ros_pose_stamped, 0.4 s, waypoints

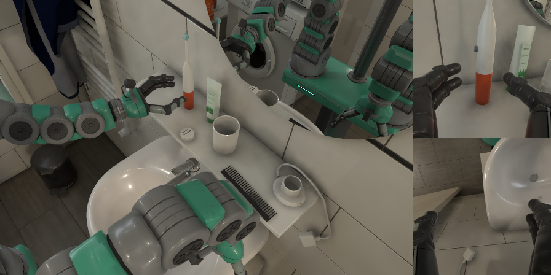R 559 -214 1161, 0 0 -100, 0 100 0, 126, tips 0 -75 146, 12 74 147, -12 74 147. L 710 198 1276, 98 -17 0, -17 -98 0, 60, tips 0 39 145, 12 -38 147, -12 -38 147. Camera 369 -391 1929, 38 49 -79, 80 -60 1
right_pose: {position: {x: 0.5589, y: -0.2137, z: 1.1610}, orientation: {x: 0.000, y: 1.000, z: -0.001, w: 0.000}}
right_gripper: {position: 0.1261}
right_thumb: {thumb_x: 0.0000, thumb_y: -0.0749, thumb_z: 0.1456}
right_index: {index_x: 0.0115, index_y: 0.0736, index_z: 0.1467}
right_middle: {middle_x: -0.0115, middle_y: 0.0736, middle_z: 0.1467}
left_pose: {position: {x: 0.7099, y: 0.1978, z: 1.2756}, orientation: {x: 0.705, y: -0.061, z: 0.704, w: 0.063}}
left_gripper: {position: 0.0597}
left_thumb: {thumb_x: 0.0000, thumb_y: 0.0390, thumb_z: 0.1454}
left_index: {index_x: 0.0115, index_y: -0.0378, index_z: 0.1466}
left_middle: {middle_x: -0.0115, middle_y: -0.0378, middle_z: 0.1466}

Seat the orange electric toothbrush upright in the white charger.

right_pose: {position: {x: 0.5591, y: -0.2138, z: 1.1609}, orientation: {x: 0.000, y: 1.000, z: 0.000, w: 0.000}}
left_pose: {position: {x: 0.7419, y: 0.1875, z: 1.2728}, orientation: {x: 0.706, y: -0.060, z: 0.703, w: 0.061}}
left_gripper: {position: 0.0493}
left_thumb: {thumb_x: 0.0000, thumb_y: 0.0357, thumb_z: 0.1450}
left_index: {index_x: 0.0115, index_y: -0.0351, index_z: 0.1461}
left_middle: {middle_x: -0.0115, middle_y: -0.0351, middle_z: 0.1461}
